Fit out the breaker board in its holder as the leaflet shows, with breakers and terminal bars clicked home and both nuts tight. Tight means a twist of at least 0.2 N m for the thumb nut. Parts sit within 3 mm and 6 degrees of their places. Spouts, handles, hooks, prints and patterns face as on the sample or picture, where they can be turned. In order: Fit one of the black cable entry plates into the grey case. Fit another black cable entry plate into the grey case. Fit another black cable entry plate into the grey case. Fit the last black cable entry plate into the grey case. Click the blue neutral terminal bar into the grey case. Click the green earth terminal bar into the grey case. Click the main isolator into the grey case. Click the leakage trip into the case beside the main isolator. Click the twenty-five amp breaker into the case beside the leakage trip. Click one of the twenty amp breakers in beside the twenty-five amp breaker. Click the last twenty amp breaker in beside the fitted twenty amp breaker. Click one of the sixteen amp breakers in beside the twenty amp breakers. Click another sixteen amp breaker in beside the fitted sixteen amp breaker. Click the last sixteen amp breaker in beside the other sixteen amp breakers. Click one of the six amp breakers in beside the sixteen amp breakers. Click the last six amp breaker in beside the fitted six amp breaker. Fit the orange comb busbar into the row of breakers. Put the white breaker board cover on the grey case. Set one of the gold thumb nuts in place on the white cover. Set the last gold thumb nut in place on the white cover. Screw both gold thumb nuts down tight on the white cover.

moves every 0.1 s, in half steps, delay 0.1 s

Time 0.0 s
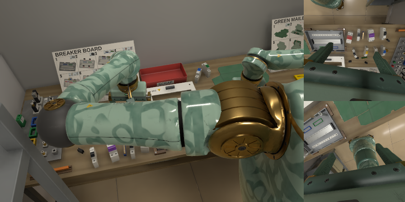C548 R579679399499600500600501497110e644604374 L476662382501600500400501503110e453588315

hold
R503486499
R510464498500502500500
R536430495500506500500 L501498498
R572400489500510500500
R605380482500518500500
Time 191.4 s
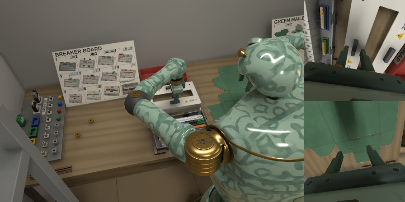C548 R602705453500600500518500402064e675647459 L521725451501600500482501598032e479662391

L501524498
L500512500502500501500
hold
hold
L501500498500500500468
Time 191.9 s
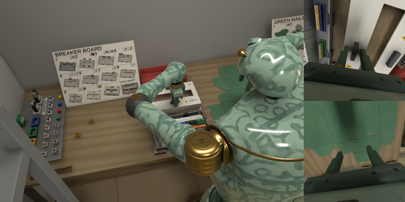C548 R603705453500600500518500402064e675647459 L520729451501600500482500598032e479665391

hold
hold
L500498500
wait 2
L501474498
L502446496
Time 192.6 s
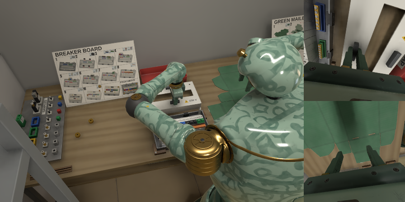C548 R602705453500600500518500402064e675647459 L520730451501600500482500598011e479665391

L504408482
L507386459
L511384419
L516402385
L520440365498498499500
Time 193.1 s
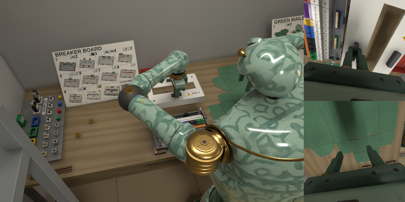C548 R602705453500600500518500402064e675647459 L522707442501600501482499598011e473650387

L521474361
L521498361
L519512371
L515544401
L509572436
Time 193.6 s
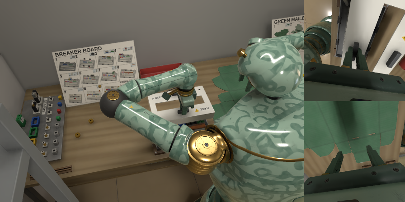C548 R602705453500600500518500402064e675647458 L526701407500600500481500598011e462641372

L505578467
L502560487e497556496
L502532496
L501510498
hold
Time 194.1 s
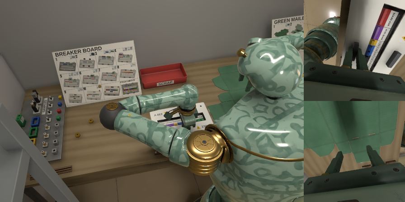C548 R602705453500600500518500402064e675647459 L527717399501600499481501598011e461653370

hold
L500504500502500501500
L500512500
L502516501
L502518501502500501500
L500516500
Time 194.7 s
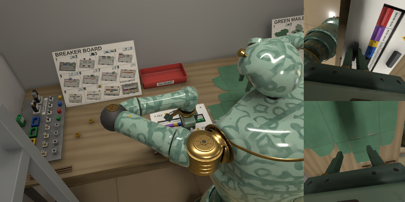C548 R602705453500600500518500402064e675647459 L527719399501600500481500598011e461655370

L501516498
hold
hold
hold
L500504500500500500519
hold
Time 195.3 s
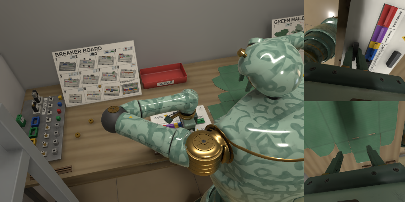C548 R602705453500600500518500402064e675647459 L528722399500600500481500598011e461658370

hold
hold
hold
hold
L501478498
L501458498
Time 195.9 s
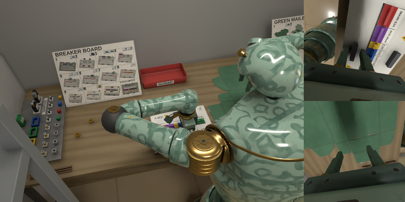C548 R602705453500600500518500402064e675647459 L527722399500600500481500598030e461658370

L501452498
L498462499500498500500
L488478501500494500500
L472492502500488500500
L436498504501470503500
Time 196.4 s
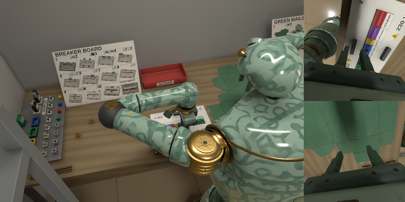C548 R603705453500600500518500402064e675647459 L526713399500600500479500598030e460650369

L401500507503450504500
L376500508504436502500
L367500508504428502500
L361498510503424504500
L363498511505426504500
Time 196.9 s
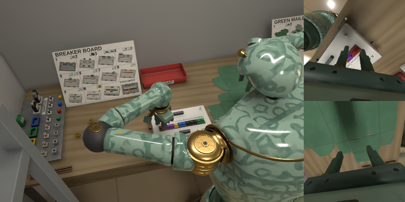C548 R602705453500600500518500402064e675647458 L497713402498600502433497574030e453649347

L363498511505426503500
L361500510505424503500
L361500510505424503500
L365500512505426503500
L365498512507426504500
